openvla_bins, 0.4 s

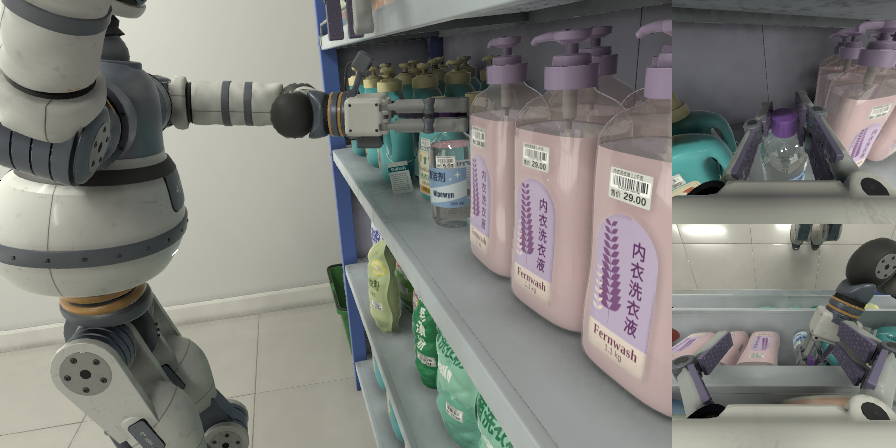R 22 -218 581, 10 94 32, -12 -31 94, 120. L 163 -154 689, 98 3 -20, -20 33 -92, 28. Camera 1111, -10 -94 -32

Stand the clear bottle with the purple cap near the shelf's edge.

128 128 128 128 128 128 255 110 138 126 129 137 132 42
